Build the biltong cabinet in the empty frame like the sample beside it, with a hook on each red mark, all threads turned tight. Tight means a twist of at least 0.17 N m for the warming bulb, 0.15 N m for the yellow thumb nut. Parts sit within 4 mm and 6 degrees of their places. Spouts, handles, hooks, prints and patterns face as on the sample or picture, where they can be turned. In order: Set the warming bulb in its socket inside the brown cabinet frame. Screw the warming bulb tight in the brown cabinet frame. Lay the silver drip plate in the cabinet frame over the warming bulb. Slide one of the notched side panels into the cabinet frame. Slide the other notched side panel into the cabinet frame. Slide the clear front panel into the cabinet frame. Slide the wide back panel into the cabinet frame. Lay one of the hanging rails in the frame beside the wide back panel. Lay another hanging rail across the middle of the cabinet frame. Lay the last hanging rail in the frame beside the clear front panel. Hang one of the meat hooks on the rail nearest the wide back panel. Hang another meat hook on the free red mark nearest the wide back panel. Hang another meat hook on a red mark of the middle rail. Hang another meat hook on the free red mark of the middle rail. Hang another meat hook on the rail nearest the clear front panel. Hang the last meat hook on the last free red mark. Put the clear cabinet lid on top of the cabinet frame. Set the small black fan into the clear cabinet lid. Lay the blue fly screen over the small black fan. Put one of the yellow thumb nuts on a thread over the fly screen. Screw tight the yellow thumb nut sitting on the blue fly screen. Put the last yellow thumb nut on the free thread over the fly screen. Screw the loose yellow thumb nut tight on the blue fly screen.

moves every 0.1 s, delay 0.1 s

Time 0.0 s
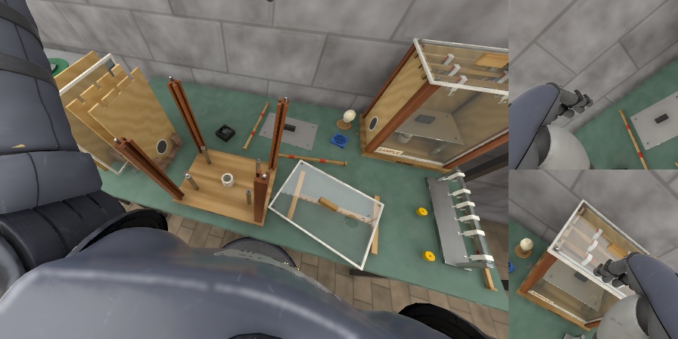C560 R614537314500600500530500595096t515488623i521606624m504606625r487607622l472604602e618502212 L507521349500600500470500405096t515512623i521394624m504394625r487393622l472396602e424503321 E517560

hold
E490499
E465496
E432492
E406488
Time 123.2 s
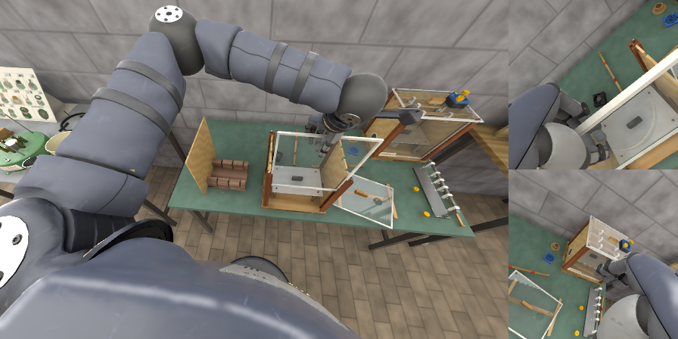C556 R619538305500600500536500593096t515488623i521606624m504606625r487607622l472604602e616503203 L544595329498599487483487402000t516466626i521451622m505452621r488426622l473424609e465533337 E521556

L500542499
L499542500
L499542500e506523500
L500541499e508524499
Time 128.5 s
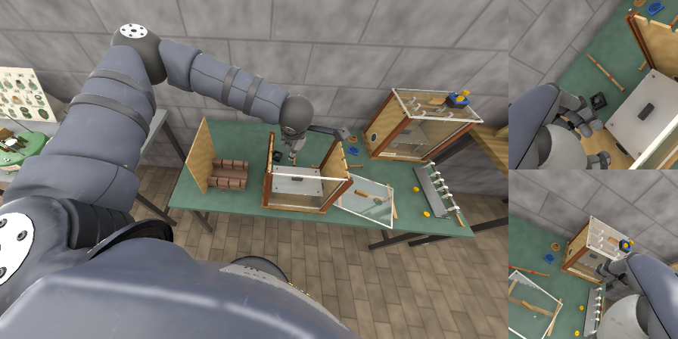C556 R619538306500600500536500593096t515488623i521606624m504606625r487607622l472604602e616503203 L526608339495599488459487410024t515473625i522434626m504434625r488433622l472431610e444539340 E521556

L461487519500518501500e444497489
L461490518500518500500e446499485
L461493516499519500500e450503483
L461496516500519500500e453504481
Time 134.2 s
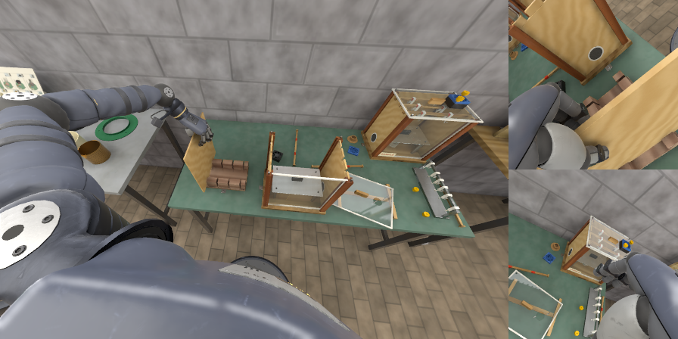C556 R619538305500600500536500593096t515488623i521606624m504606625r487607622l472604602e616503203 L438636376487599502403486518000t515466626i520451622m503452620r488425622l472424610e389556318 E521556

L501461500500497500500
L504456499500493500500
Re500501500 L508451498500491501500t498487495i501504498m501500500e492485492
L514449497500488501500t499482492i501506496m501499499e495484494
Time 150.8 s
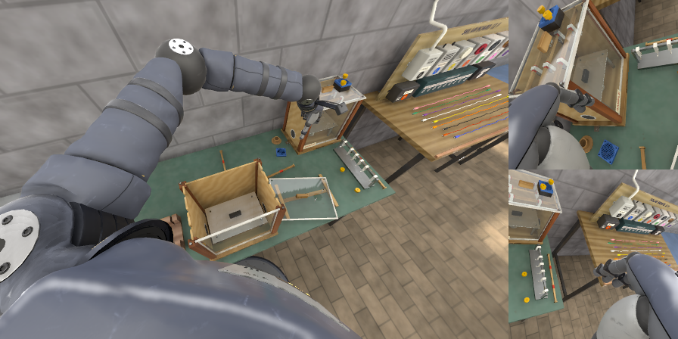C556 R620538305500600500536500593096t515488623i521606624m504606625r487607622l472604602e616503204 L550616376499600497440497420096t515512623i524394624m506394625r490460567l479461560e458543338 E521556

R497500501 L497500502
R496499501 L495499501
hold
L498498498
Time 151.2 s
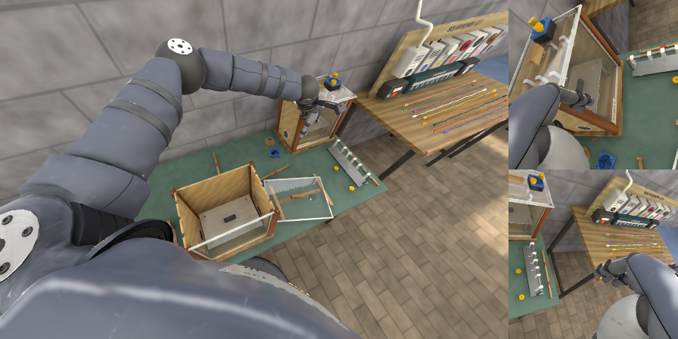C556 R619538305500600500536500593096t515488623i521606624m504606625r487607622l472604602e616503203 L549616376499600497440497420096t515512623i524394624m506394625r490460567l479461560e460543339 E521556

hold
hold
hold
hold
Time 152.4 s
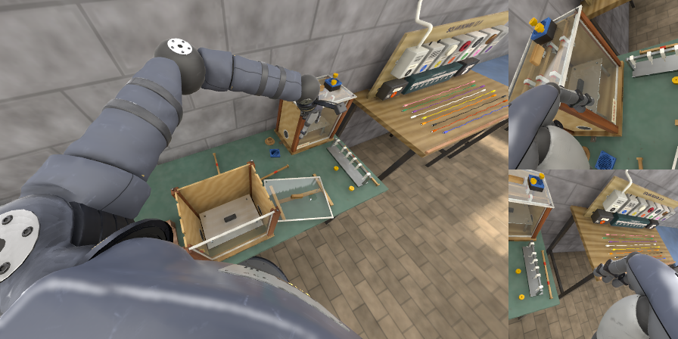C556 R619537305500600500536500593096t515488623i521606624m504606625r487607622l472604602e616503203 L550616377499600497440497420096t515512623i524394624m506394625r490460567l479461560e460543340 E521556

hold
hold
hold
hold
hold
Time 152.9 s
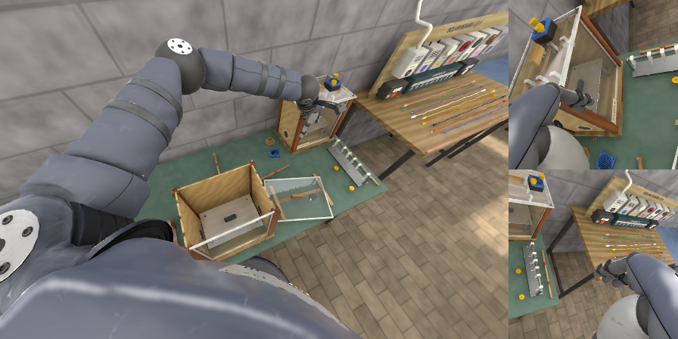C556 R619537305500600500536500593096t515488623i521606624m504606625r487607622l472604602e616503203 L550616377499600497440497420096t515512623i524394624m506394625r490460567l479461560e460543340 E521556

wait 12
L499501500t500498501i500501500m500501500
L494505501t500486501i500509501m500509500
L487511504500501500500t500483501i500513501m500512500
L481518510500503500500i500514500m500512500
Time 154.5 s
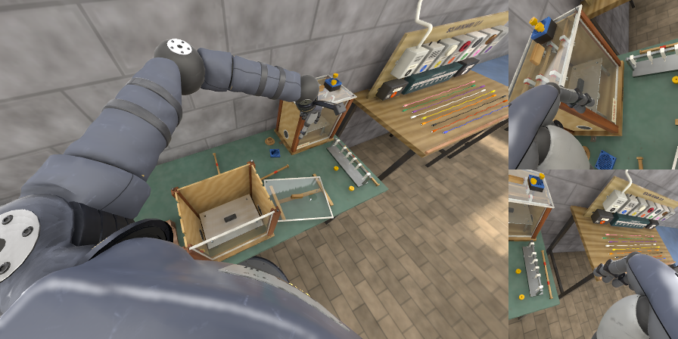C556 R619537305500600500536500593096t515488623i521606624m504606625r487607622l472604602e616503203 L549617377499600497440497420096t515508624i523398625m506396625r490460567l479461560e459544340 E521556

L477524516500504500500t500489500i500512500m501512500
L475530523500504500500t500486500i500512500m501512500
L474534528500505499500t500493500i500513500m500512500e487522501
L474535529501506499500t500495500i500505500m500511500e489523500
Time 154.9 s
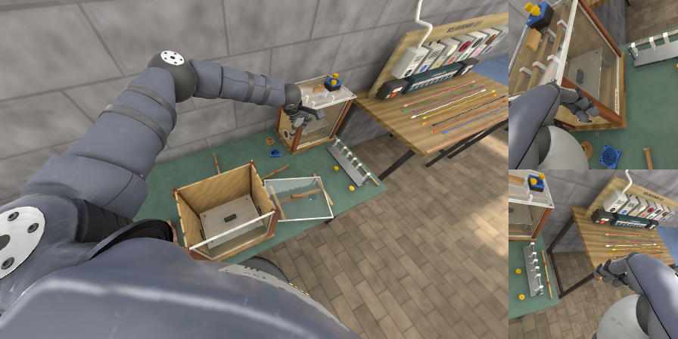C556 R619537305500600500536500593096t515488623i521606624m504606625r487607622l472604602e616503203 L540627383499600497436497423061t515490624i523415625m507413625r490460567l479461560e453550341 E521556

L473535528501507500500t500497500i500505500m500505500e492525499
L470535523501508500500m500504500e489526498
L466535519501508499500t500497500
L463535513501508499500t501493499i500504500m500506499r500500499l500500499
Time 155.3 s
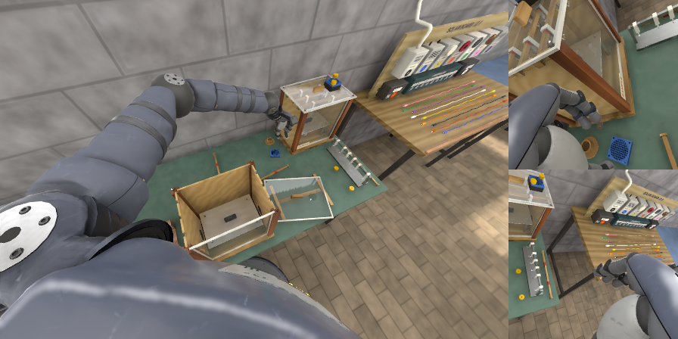C556 R619538305500600500536500593096t515488623i521606624m504606625r487607622l472604602e616503203 L528642395499600498429498430046t515484624i523423625m506422625r490460567l479461560e449561341 E521556

L461534508501508499500t500499500i500501500m500501500
L459533502501509500500
L458532498501509500500
L457528494501509499500
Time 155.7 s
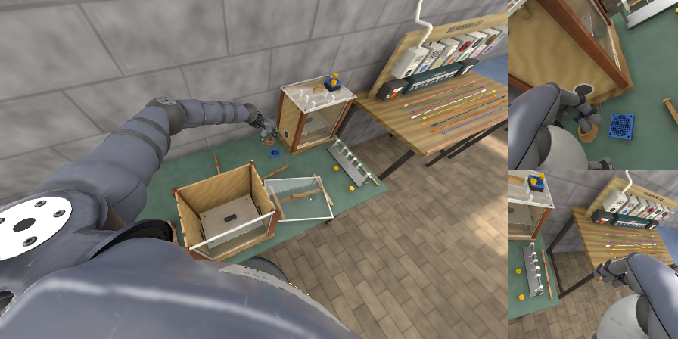C556 R619538305500600500536500593096t515488623i521606624m504606625r487607622l472604602e616503203 L511657399500600498421499439041t515481624i523425625m506425625r490460566l478461559e439573338 E521556

L456526491501509499500
L455524488501509499500e469516487
L454522486501509500500
L454519485500508500500
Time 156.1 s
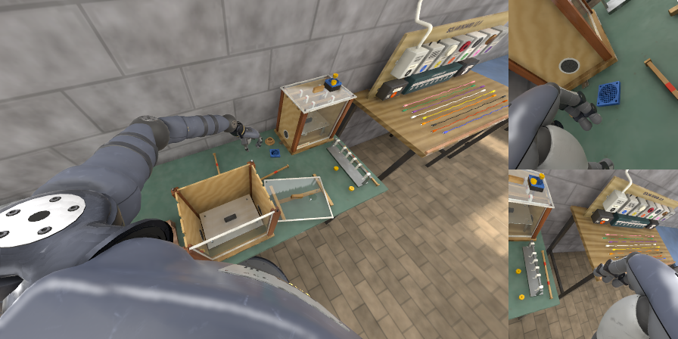C556 R619538305500600500536500593096t515488623i521606624m504606625r487607622l472604602e616503203 L492669395501600500413500450042t515482624i523425625m506425625r490460566l478461559e426582332 E521556

L454517483500508500500
L454516481500508499500
L454516480500507499500
L454516480500506500500
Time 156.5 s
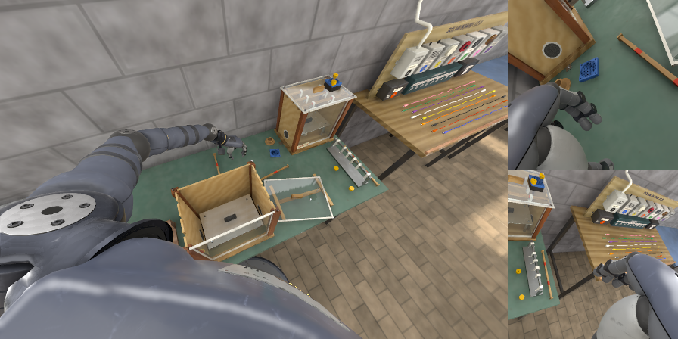C556 R619538305500600500536500593096t515488623i521606624m504606625r487607622l472604602e616503203 L472677388501600500408501461042t515482624i523425625m506425625r490460566l478461559e412587325 E521556

L456517481501505500500
L462518484500504500500
L470518487500503500500e492507490
L482516491500502500500e498506495
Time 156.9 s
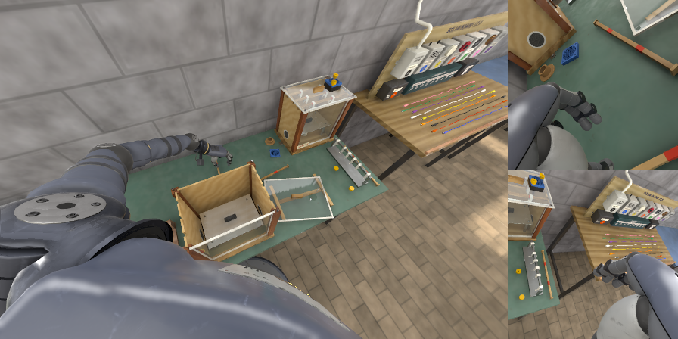C556 R619537305500600500536500593096t515488623i521606624m504606625r487607622l472604602e616503203 L454684381501600501405502467042t515482624i523425625m506425625r490460566l478461559e403591317 E521556

L490513495
L497507499
hold
hold
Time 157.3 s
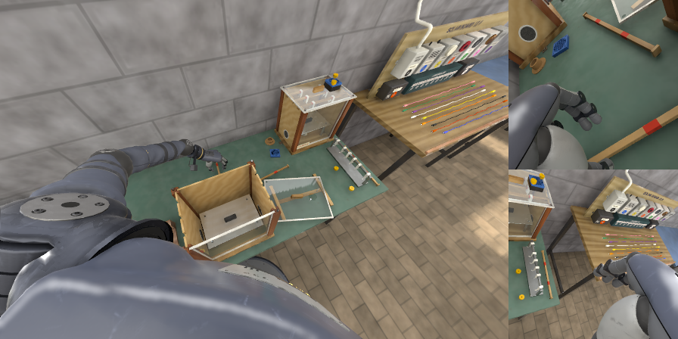C556 R619537305500600500536500593096t515488623i521606624m504606625r487607622l472604602e616503203 L448689378502600501405502469042t515482624i523425625m506425625r490460566l478461559e403593315 E521556

hold
hold
L500507500t500496500i500504500m500504500
L499515500t500495500i500505500m500505500
L500519500i500505500m500505500
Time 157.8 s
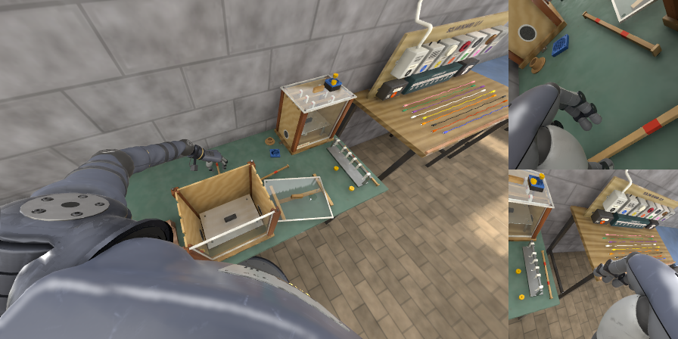C556 R619537305500600500536500593096t515488623i521606624m504606625r487607622l472604602e616503203 L448690378501600501405502469041t515481624i523426625m506425625r490460566l478461559e404594315 E521556

L500518500t500496500i500505500m500505500
L500515500t500496500i500505500m500505500
L500511500t500496500i500505500m500505500
L500505500t500496500i500505500m500505500
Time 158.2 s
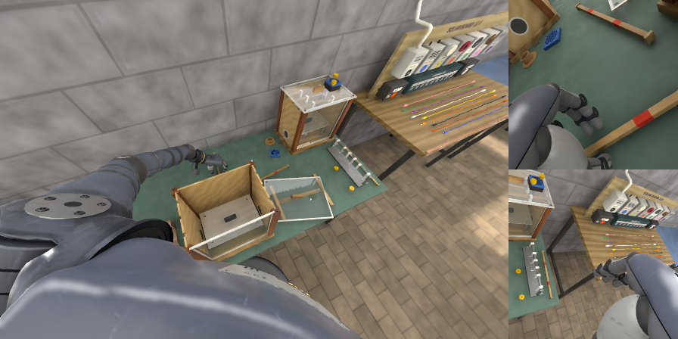C556 R619537305500600500536500593096t515488623i521606624m504606625r487607622l472604602e616503203 L448698378502600500405502469028t515476624i523433625m506432625r490460566l478461559e410600315 E521556

Lt500496500i500505500m500505500
Lt500495500i500505500m500505500
Lt500495500i500505500m500505500
Lt500495500i500505500m500505500
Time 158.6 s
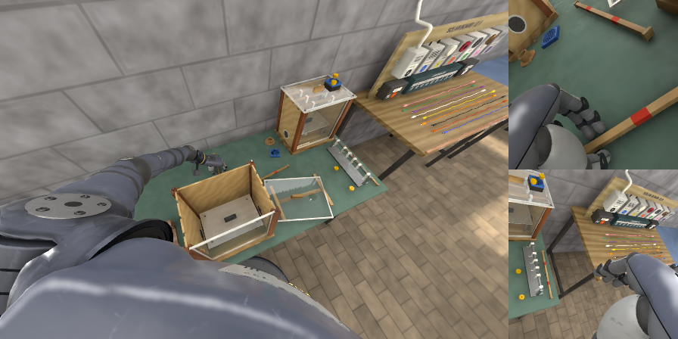C556 R619537305500600500536500593096t515488623i521606624m504606625r487607622l472604602e616503203 L448699378501600501405501469018t515471625i524439626m506438626r490460566l478461559e412601315 E521556

Lt500495500i500506500m500506500
Lt500495500i500506500m500506500
Lt500494500i500506500m500506500
L500501500t500495499i500502499m500502499
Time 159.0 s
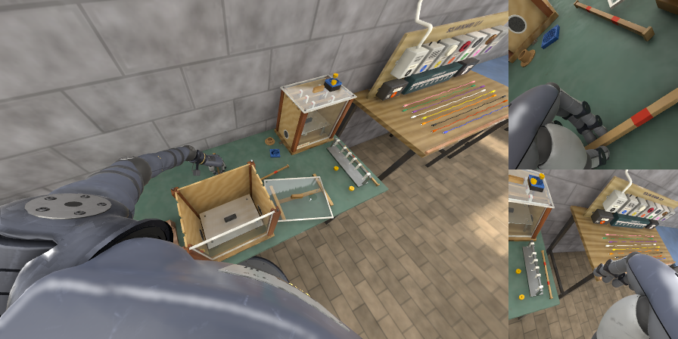C556 R619537305500600500536500593096t515488623i521606624m504606625r487607622l472604602e616503203 L448699378501600501405501469008t515467625i524445626m506445626r490460566l478461559e411601315 E521556

Lt501488496i499504498m499504497r500500498l501500499
Lt501483493i498507496m499506495r500500497l501500497
Lt501483494m499507496
Lt501482494i498510496m500509496r500500497l501500497
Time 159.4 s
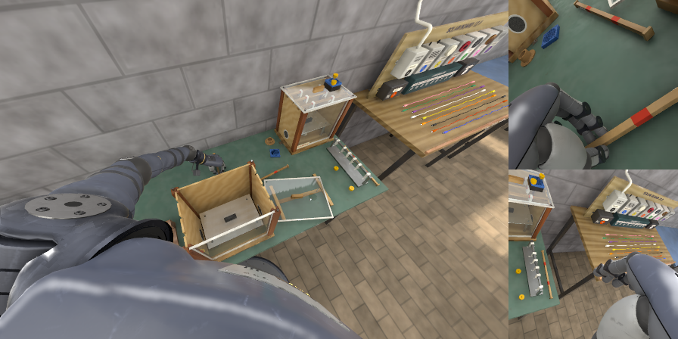C556 R619537305500600500536500593096t515488623i521606624m504606625r487607622l472604602e616503203 L448699378501600501405501469006t515466625i524445626m506445625r491460564l479461558e412601315 E521556

Li498509497r500500497
Ll500500498
L500500500500501499500t502483494r499500497l500500498e502496504
Le502493507
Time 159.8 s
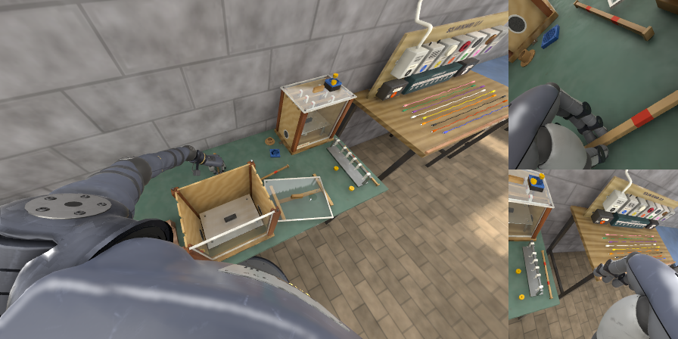C556 R619537305500600500536500593096t515488623i521606624m504606625r487607622l472604602e616503203 L448699378501600501405501469005t515465624i524446626m507445626r491460561l479461555e412601315 E521556

L500500501500500500500r500499497l500499498e502492508
Le501492507
L500500500e502493507
Lr499499499l500499499e503493507
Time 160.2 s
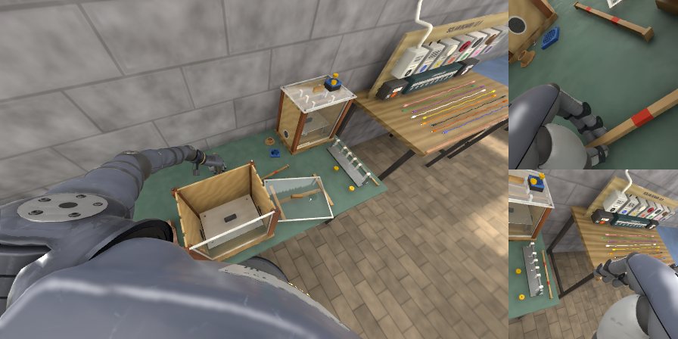C556 R619537305500600500536500593096t515488623i521606624m504606625r487607622l472604602e616503203 L448699378502600501405502470005t516465624i524446626m507445626r490460558l479460552e412598318 E521556

Le503493507
hold
Lr500498499l500499499
hold
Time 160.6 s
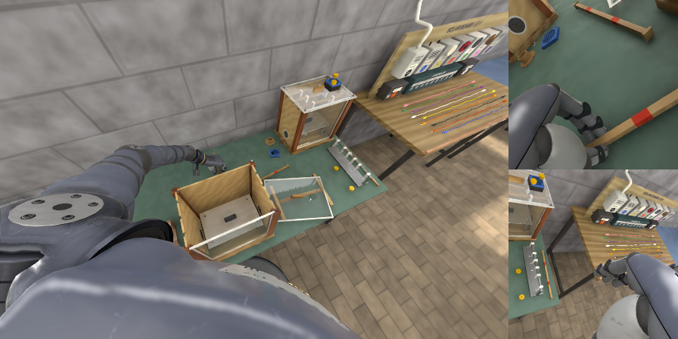C556 R619537305500600500536500593096t515488623i521606624m504606625r487607622l472604602e616503203 L448699378502600500405502470005t516465624i524446626m507445626r490459557l478459552e413595321 E521556

hold
L500492500
L500483499
L499471500
L500463500e472473498
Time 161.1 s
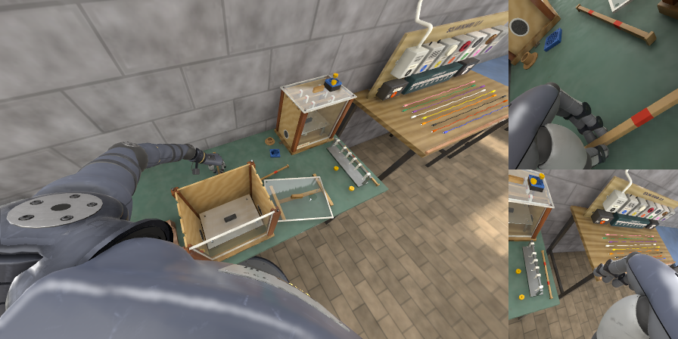C556 R619537305500600500536500593096t515488623i521606624m504606625r487607622l472604602e616503203 L448696378502600500405502470005t516465624i524446626m507445626r490457556l478458551e410592321 E521556

L500454499e468471494
L501449499e470468494
L502446499500503500500
L504447498499507500500
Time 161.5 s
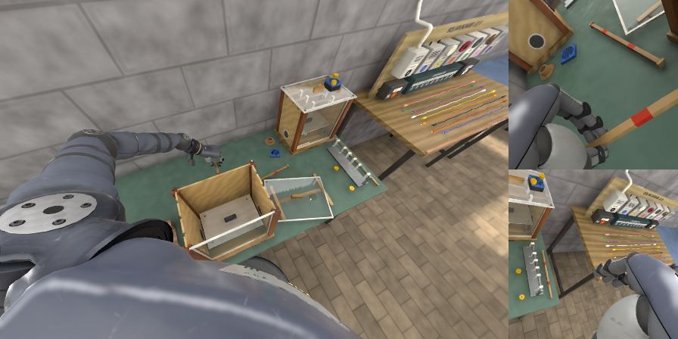C556 R619537305500600500536500593096t515488623i521606624m504606625r487607622l472604602e616503203 L448677378502600501405502470005t516465624i524446626m507445626r490457556l478458551e397579319 E521556

L505447498499511500500
L505448497499515500500
L507449496500517500500e494478500
L510451494500518500500
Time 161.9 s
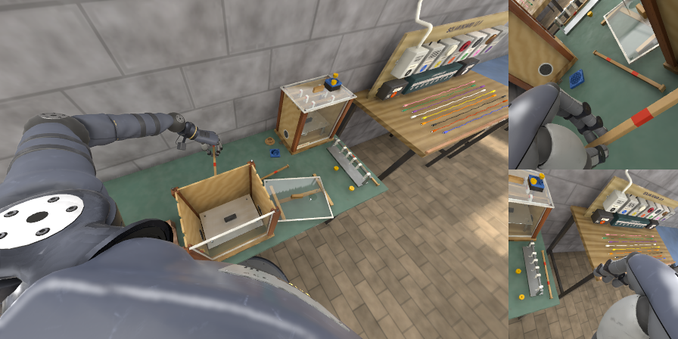C556 R619537305500600500536500593096t515488623i521606624m504606625r487607622l472604602e616503203 L450654377502600500401502484005t516465624i524446626m507445626r490457556l478458551e390567318 E521556

L513454493499518500500
L516458491499518500500t503483494
L519463487499519500500
L522467484500519500500
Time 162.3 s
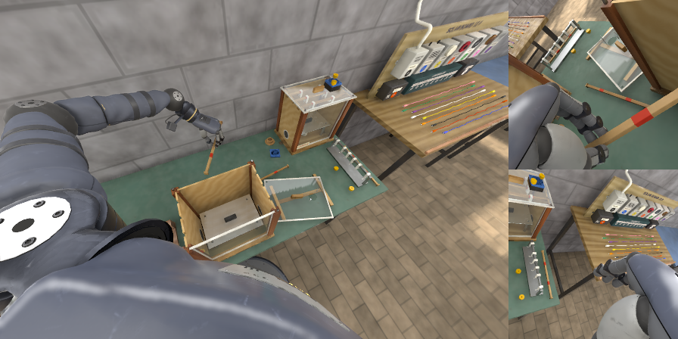C556 R619538305500600500536500593096t515488623i521606624m504606625r487607622l472604602e616503203 L455634374502600500401502511005t516465624i524446626m507445626r490457556l478458551e390560319 E521556

L523472480500518500500e507489508
L523476476499518500500
L522480472499518500500
L522483470500519500500
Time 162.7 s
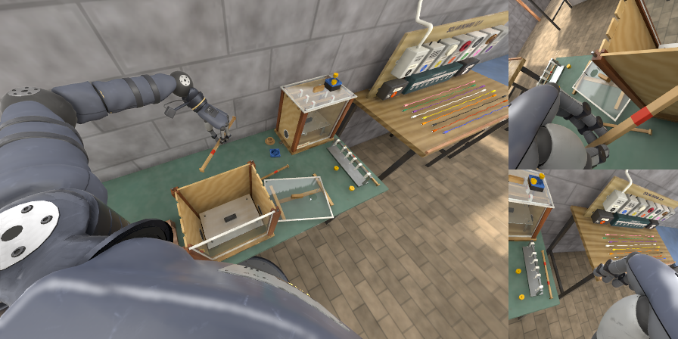C556 R619537305500600500536500593096t515488623i521606624m504606625r487607622l472604602e616503203 L465621365501600500408501538005t516465625i524446626m507446625r490457556l478458551e392555322 E521556

L522486468500519500500
L521488466499518500500
L519490462499518500500
L516492460500518500500
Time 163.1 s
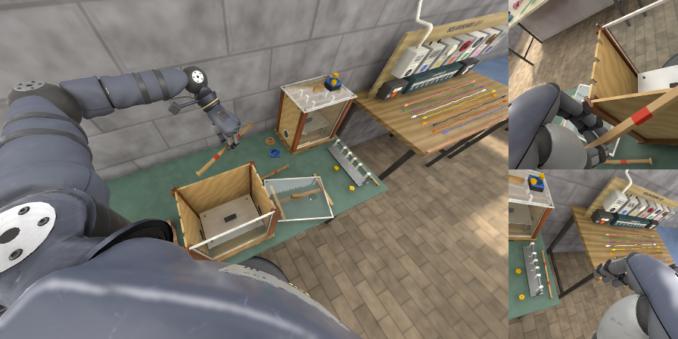C556 R619537305500600500536500593096t515488623i521606624m504606625r487607622l472604602e616503203 L474615351501600499422501562005t516465625i524446626m507446625r490457556l478458551e395554324 E521556

L510494457500518500500e502495502
L501497456499517500500
L487503458499516500500
L476509462499515499500
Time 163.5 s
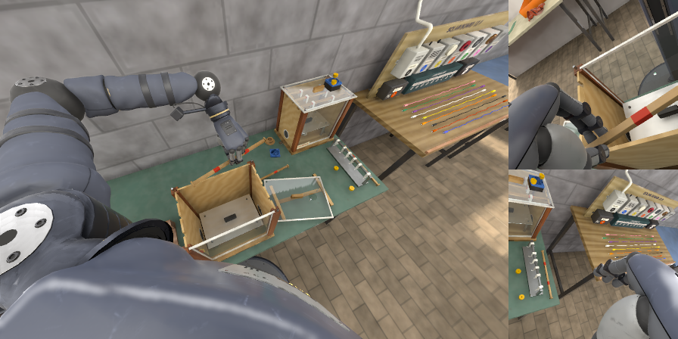C556 R619537305500600500536500593096t515488623i521606624m504606625r487607622l472604602e616503203 L478612333500600499441501581005t516465625i524446626m507446625r490457556l478458551e396553325 E521556

L474513469499512499500
L477516477500509500500
L486516486500506501500
L494514494499504500500
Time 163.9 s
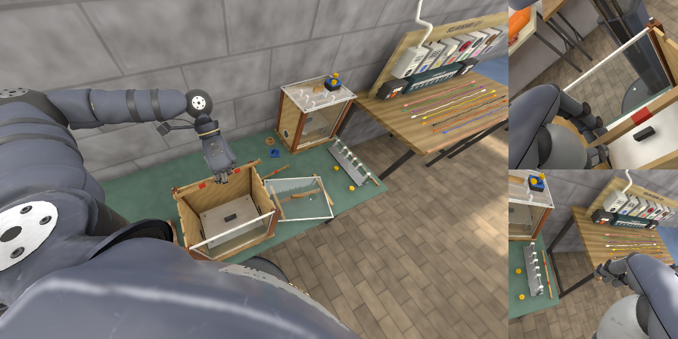C556 R619537305500600500536500593096t515488623i521606624m504606625r487607622l472604602e616503204 L469618320501600499457501590005t516465625i524446626m507446625r490457556l478458551e389555319 E521556

L499508498499502500500
hold
L500500500
hold
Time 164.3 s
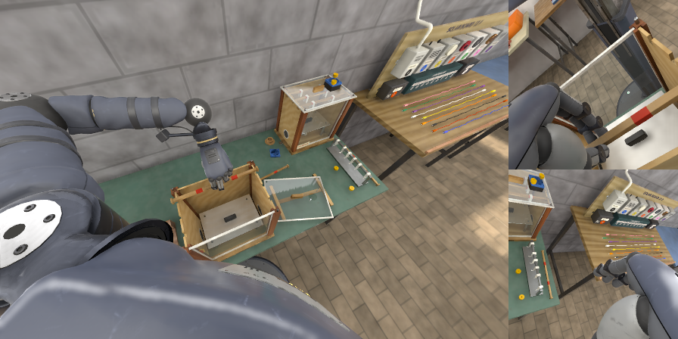C556 R619537305500600500536500593096t515488623i521606624m504606625r487607622l472604602e616503203 L467621318501600498460502592005t516465625i524446626m507446625r490457556l478458551e388556318 E521556

hold
L501502499500501500500
L502504498
L501504498500501500500
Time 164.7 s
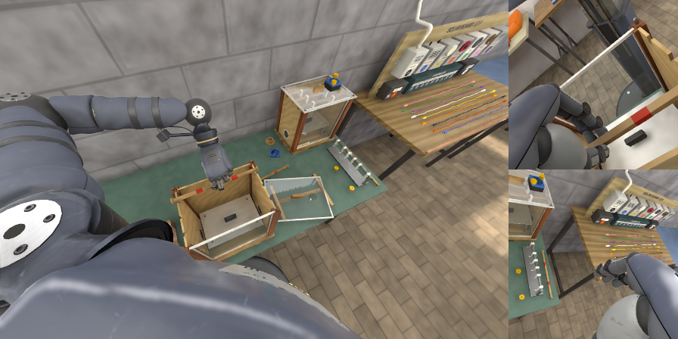C556 R619537305500600500536500593096t515488623i521606624m504606625r487607622l472604602e616503203 L467622318501600498461502592005t516465625i524446626m507446625r490457556l478458551e389557318 E521556

L500504499
L500504500e502497502
L500504501
L500504501
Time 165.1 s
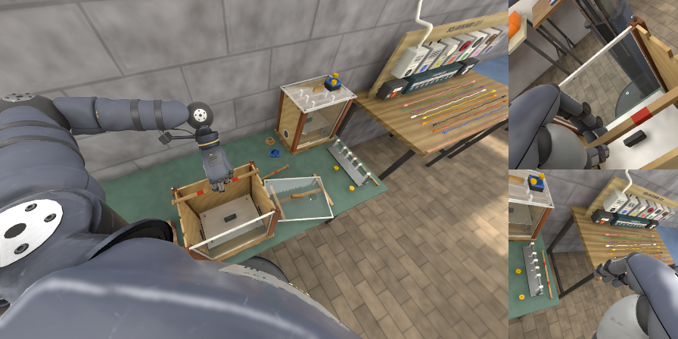C556 R619537305500600500536500593096t515488623i521606624m504606625r487607622l472604602e616503203 L467624317501600498462502592005t516465625i524446626m507446625r490457556l478458551e389557319 E521556

L499504502
L499505503
L498506503
L498507503
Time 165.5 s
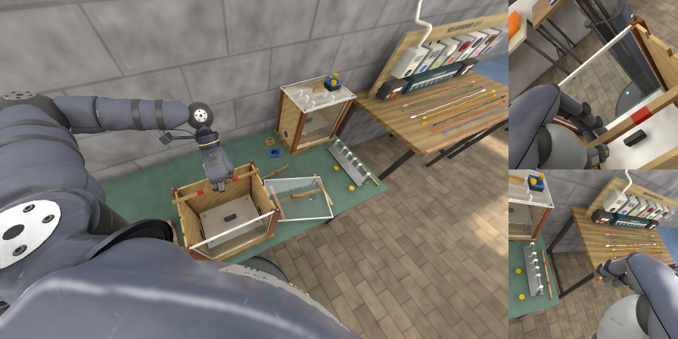C556 R619537305500600500536500593096t515488623i521606624m504606625r487607622l472604602e616503204 L467624318501600498462502592005t517465624i524445626m507446625r490457556l478458551e389556320 E521556

L499509502
L499510501
L500507500
L501504499
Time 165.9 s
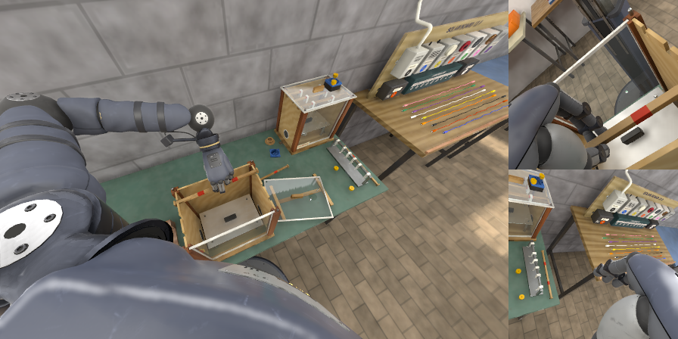C556 R619537305500600500536500593096t515488623i521606624m504606625r487607622l472604602e616503203 L467627318501600498462502592005t517465624i524445626m507446625r490457556l478458551e390557319 E521556

L500504499t500483494i498510496
hold
hold
L500496500
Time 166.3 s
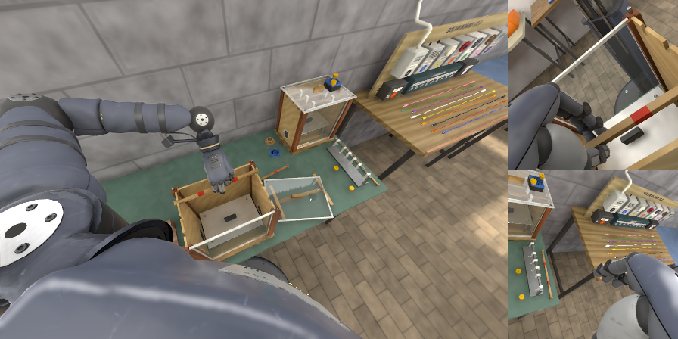C556 R619537305500600500536500593096t515488623i521606624m504606625r487607622l472604602e616503204 L467627318501600499461502592005t517466625i525446625m507446625r490457556l478458551e390558320 E521556

L500489500
L500486500
L499487499
L500492500
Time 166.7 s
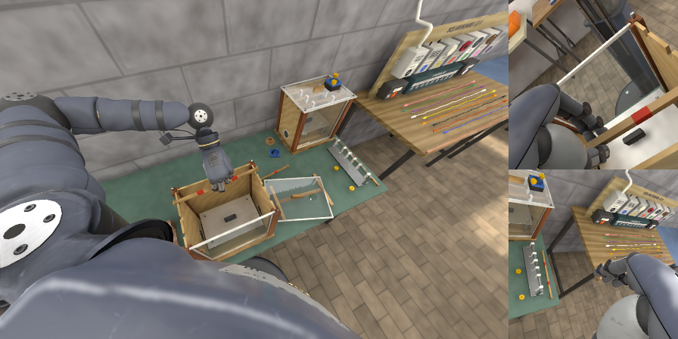C556 R619537305500600500536500593096t515488623i521606624m504606625r487607622l472604602e616503203 L467624318501600498461502592005t517466625i525446625m507446625r490457556l478458551e389557319 E521556

L500497500
hold
hold
L500501499500500501500
